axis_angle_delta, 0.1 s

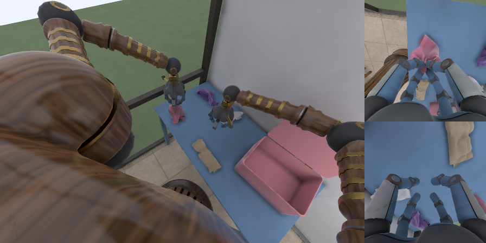R 604 106 929, 0 0 -100, 0 100 0, 47, tips 0 -34 179, 34 0 179, 0 33 179, -34 0 179. L 540 415 994, 0 0 -100, 87 50 0, 13, tips 0 16 179, 16 0 178, 0 -17 177, -16 -1 178. Base. Head 35 58. Camera 94 43 1685, 43 30 -85, 57 -82 0

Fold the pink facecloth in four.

right position: 0.0 0.0 0.0; gripper: 4.8; thumb: 0.0 -0.1 0.0; index: 0.0 0.0 0.0; middle: 0.0 0.0 0.0; ring: 0.0 0.0 0.0
left position: -0.4 -1.1 -1.5; gripper: 0.1; thumb: 0.0 -0.7 -0.4; index: -1.1 0.0 -0.6; middle: 0.0 0.9 -0.4; ring: 1.0 0.1 -0.6
base: 0.0 0.0 0.0
head: -0.1 0.0
